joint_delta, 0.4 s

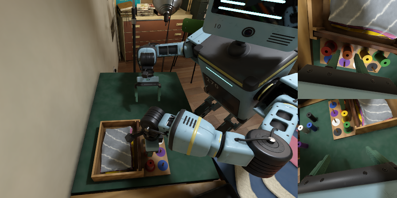R joints 95 49 -56 120 83 -75 -4, 491 -128 101, 20 53 -83, 93 -36 0, 110. L joints 128 21 -100 77 96 -83 34, 598 106 52, 0 0 -100, -37 -93 0, 43. Torso joints 318. Base. Camera 760 344 643, -36 -61 -70, -89 45 6

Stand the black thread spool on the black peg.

R503500501501502497502500 L544527504551528477522500 T498 B500500500
